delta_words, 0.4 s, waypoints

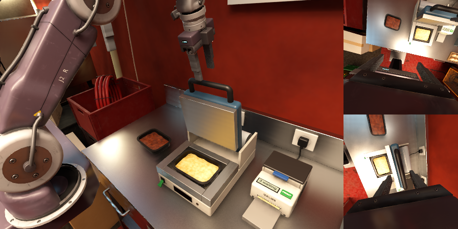R 82 226 623, 18 97 19, 65 -26 71, 59. L -220 104 598, 0 100 0, 70 0 -71, 110. Camera 698, -6 52 85, 99 11 0

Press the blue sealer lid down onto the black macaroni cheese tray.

R right 9 down 38 away 9 tipaway 0 close 5 L right 0
